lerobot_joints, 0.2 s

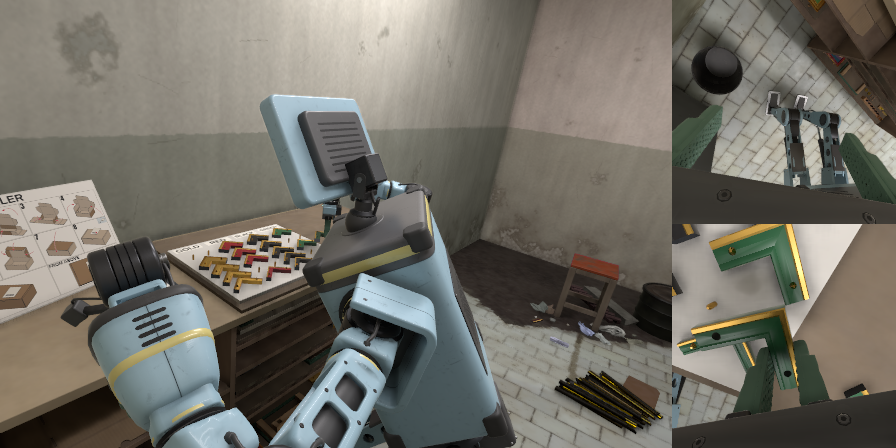R joints 104 109 -65 118 -81 95 -1, 301 -553 948, 0 0 -100, 19 -98 0, 20. L joints 132 84 -72 118 -62 105 -138, 371 382 1043, 1 -26 -97, 0 -97 26, 110. Torso joints 355. Base. Camera 64 816 1486, 14 -93 -34, -98 -19 11
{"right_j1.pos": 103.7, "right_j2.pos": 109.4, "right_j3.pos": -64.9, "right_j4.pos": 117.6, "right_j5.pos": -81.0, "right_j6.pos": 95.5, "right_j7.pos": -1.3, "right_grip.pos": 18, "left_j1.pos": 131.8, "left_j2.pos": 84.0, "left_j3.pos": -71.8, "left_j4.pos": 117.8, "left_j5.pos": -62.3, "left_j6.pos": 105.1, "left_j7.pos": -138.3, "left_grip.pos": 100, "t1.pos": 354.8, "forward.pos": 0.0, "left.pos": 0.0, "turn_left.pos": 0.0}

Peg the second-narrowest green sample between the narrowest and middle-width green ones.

{"right_j1.pos": 103.4, "right_j2.pos": 108.1, "right_j3.pos": -64.4, "right_j4.pos": 119.0, "right_j5.pos": -81.1, "right_j6.pos": 95.4, "right_j7.pos": -2.2, "right_grip.pos": 0, "left_j1.pos": 131.8, "left_j2.pos": 84.0, "left_j3.pos": -71.8, "left_j4.pos": 117.9, "left_j5.pos": -62.3, "left_j6.pos": 105.1, "left_j7.pos": -138.3, "left_grip.pos": 100, "t1.pos": 354.9, "forward.pos": 0.0, "left.pos": 0.0, "turn_left.pos": 0.0}
